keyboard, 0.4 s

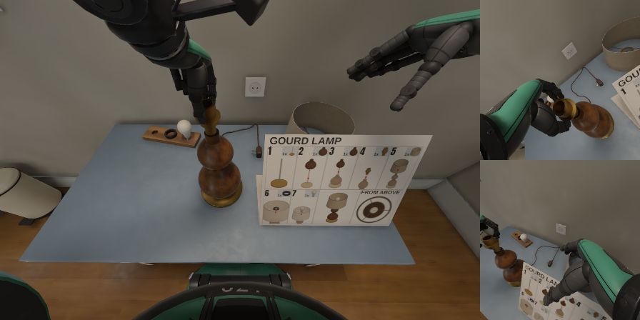R 241 149 280, -57 82 -11, -17 1 99, 96, tips 15 -12 123, 21 106 124, 4 106 125, -13 107 122, -28 104 102. L -71 195 278, 0 100 -1, -6 -1 -100, 45, tips 15 -17 124, 24 -77 125, 7 -77 125, -10 -40 66, -21 -39 59. Base. Head 0 45. Camera 549, 0 80 60, 100 0 0

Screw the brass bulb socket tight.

L> d1 r1 i1 q23
